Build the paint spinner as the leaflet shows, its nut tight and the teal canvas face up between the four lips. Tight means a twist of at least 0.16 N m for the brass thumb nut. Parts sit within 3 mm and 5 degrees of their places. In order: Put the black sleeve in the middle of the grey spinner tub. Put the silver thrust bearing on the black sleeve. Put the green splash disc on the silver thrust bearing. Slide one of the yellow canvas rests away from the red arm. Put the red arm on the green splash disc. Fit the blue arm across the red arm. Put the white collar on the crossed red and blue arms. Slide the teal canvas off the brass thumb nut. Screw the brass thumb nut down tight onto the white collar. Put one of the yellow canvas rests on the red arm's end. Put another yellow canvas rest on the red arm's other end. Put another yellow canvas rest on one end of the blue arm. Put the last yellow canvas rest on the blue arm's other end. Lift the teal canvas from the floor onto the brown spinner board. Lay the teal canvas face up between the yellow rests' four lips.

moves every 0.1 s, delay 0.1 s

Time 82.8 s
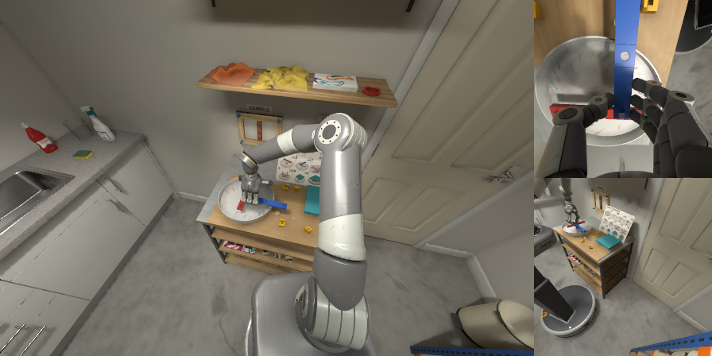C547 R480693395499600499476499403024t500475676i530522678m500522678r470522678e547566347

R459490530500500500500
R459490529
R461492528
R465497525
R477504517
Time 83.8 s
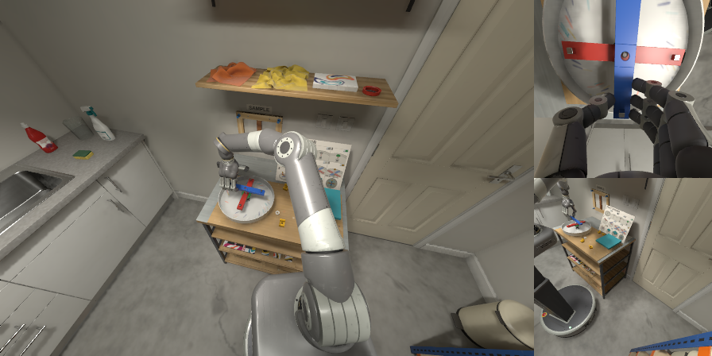C547 R452691415499600499476499403024t500475676i530522678m500522678r470522678e522584355

hold
hold
R500503501496500498500
R501509501493500498500
R500514501
R500516500498500499500t500519493i500487495m500487495
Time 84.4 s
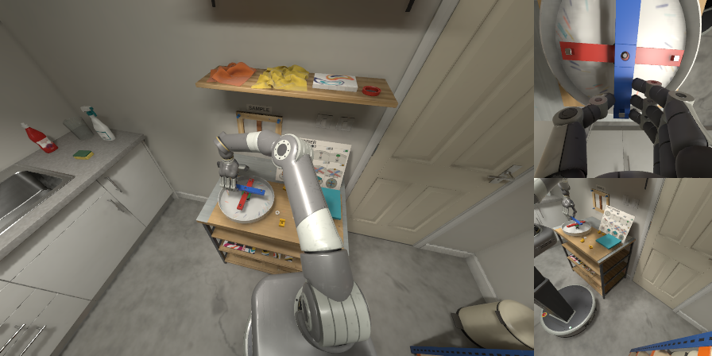C547 R453693415500600494476494403024t500475676i530522678m500522678r470522678e520587356

R501515498
R500515499
R501512500
R501507500
R501502500
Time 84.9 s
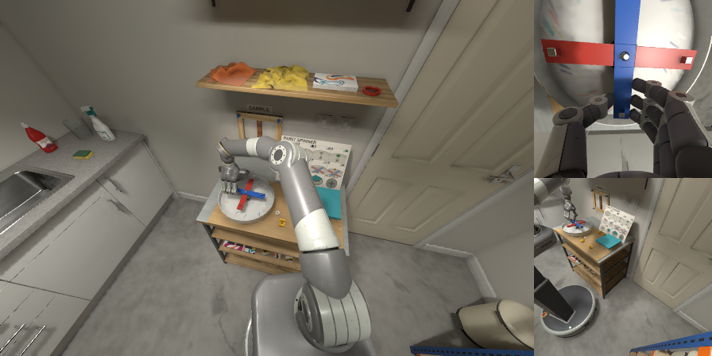C547 R453701415501600492476492403024t500474676i530522678m500522678r470522678e518593358

hold
hold
hold
R500500500500500500500t500516494i500494498m500488496r500494498
Rt500508499i500503501m500498500r500507503
Rt500481507i500536506m500524506r500544506
